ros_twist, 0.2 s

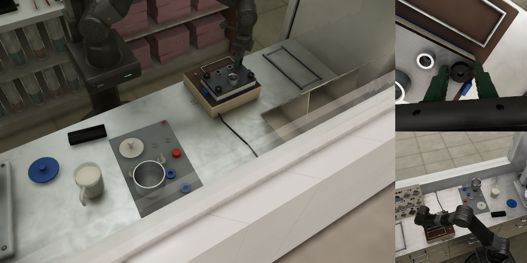R 445 450 131, 0 0 -100, -55 83 0, 35. Base. Camera 1285 -295 1099, -50 34 -80, 52 85 3

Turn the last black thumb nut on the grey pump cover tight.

twist: {linear: {x: 0.000, y: 0.000, z: 0.000}, angular: {x: 0.00, y: 0.00, z: 0.00}}
gripper: {position: 0.003}
cmd_vel: {linear: {x: 0.000, y: 0.000}, angular: {z: 0.00}}
